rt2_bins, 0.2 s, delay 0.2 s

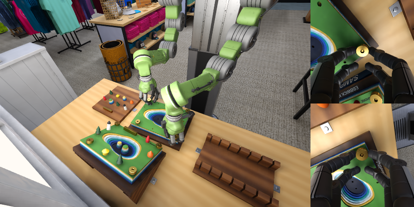R 437 -145 66, 1 4 -100, -95 31 0, 20, tips 18 -18 146, 18 18 146, -18 12 145, -18 -12 144. L 587 77 67, 2 -3 -100, 61 79 -1, 21, tips 18 18 147, 18 -19 147, -18 -15 145, -18 14 145. Base. Camera 873 235 622, -55 -44 -71, -54 83 -10

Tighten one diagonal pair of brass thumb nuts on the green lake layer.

0 129 128 127 128 128 114 245 128 127 129 128 132 129 128 132 130 128 124 129 126 126 127 128 126 89 243 128 129 128 128 127 128 128 126 128 128 130 128 128 128 128
